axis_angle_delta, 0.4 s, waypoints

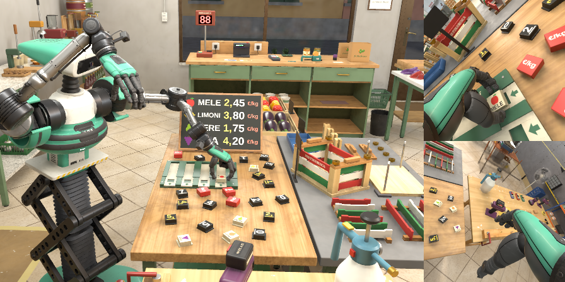R 516 -153 462, 0 0 -100, 100 0 0, 96, tips 15 -12 123, 21 106 124, 4 106 125, -13 107 122, -28 104 102. L 523 344 33, -1 1 -100, -84 -54 0, 46, tips 15 -16 124, 24 -77 125, 7 -77 125, -10 -41 61, -22 -40 55. Base. Camera 1392 -973 775, -54 77 -35, 82 58 2

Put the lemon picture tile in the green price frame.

right position: 0.0 0.0 0.0
left position: 0.3 1.7 3.9; gripper: 4.9; thumb: 0.0 0.2 0.0; index: -0.1 -0.2 0.0; middle: -0.1 -0.2 0.0; ring: 0.0 0.0 0.5; little: 0.0 0.1 0.4
base: 0.0 0.0 0.0
